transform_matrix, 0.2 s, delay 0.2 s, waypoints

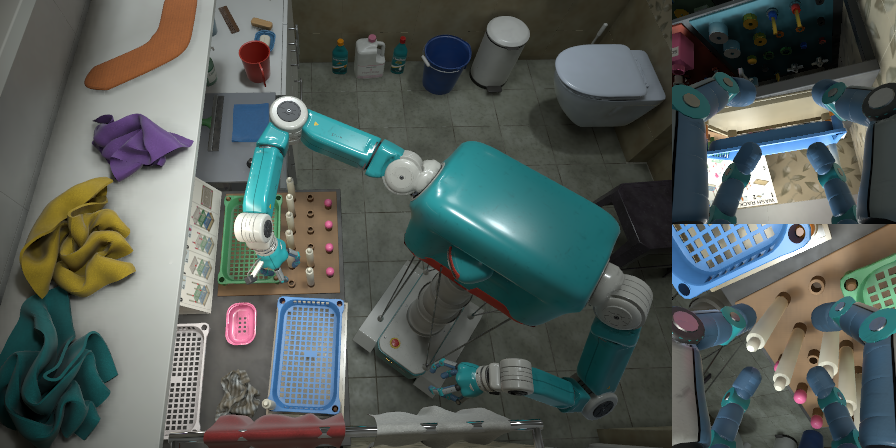R 371 -420 213, -3 25 -97, -60 -78 -18, 50, tips 0 -32 123, 31 0 123, 0 32 123, -32 0 123. L 353 79 125, 37 -53 -76, 46 82 -34, 50, tips 0 32 123, 32 0 123, 0 -32 123, -32 0 123. Base. Camera 601 -95 1316, -35 -24 -91, -59 81 1
right matrix: 0.800 -0.599 -0.030 0.371 -0.575 -0.780 0.246 -0.420 -0.171 -0.179 -0.969 0.213; gripper: 0.050; thumb: 0.000 -0.032 0.123; index: 0.031 0.000 0.123; middle: 0.000 0.032 0.123; ring: -0.032 0.000 0.123
left matrix: -0.806 0.461 0.372 0.353 0.225 0.819 -0.528 0.079 -0.548 -0.342 -0.764 0.125; gripper: 0.050; thumb: 0.000 0.032 0.123; index: 0.032 0.000 0.123; middle: 0.000 -0.032 0.123; ring: -0.032 0.000 0.123
base: 0.000 0.000 0.000

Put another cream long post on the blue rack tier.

right matrix: 0.913 -0.397 -0.093 0.311 -0.367 -0.900 0.237 -0.456 -0.178 -0.182 -0.967 0.180
left matrix: -0.809 0.459 0.367 0.354 0.233 0.824 -0.517 0.079 -0.540 -0.333 -0.773 0.124
base: 0.001 0.000 0.000
